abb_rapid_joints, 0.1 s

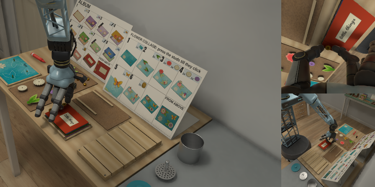R joints 21 68 34 93 -57 39 -151, 753 38 872, -1 -1 -100, -97 -26 2, 24, tips 0 -25 176, 30 124 157, 0 22 178, -30 124 157. Torso joints 701. Base. Camera 110 -757 1666, 67 45 -59, 61 -79 10
MoveAbsJ [20.7,67.8,34.2,93.1,-57.1,39.2,-150.9], vmax, fine, tool0;
g_MoveTo 24.2;
Set_thumb [0.0,-25.1,175.6];
Set_index [30.3,124.5,156.7];
Set_middle [0.0,22.4,177.9];
Set_ring [-30.3,124.5,156.7];
Set_torso [701.4];
Set_base [0.0,0.0,0.0];

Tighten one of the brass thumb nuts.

MoveAbsJ [21.2,68.1,35.0,93.2,-58.1,39.7,-155.2], vmax, fine, tool0;
g_MoveTo 24.1;
Set_thumb [0.0,-24.7,175.5];
Set_index [30.3,123.8,157.2];
Set_middle [0.0,21.8,177.8];
Set_ring [-30.3,123.8,157.1];
Set_base [0.1,0.0,0.0];
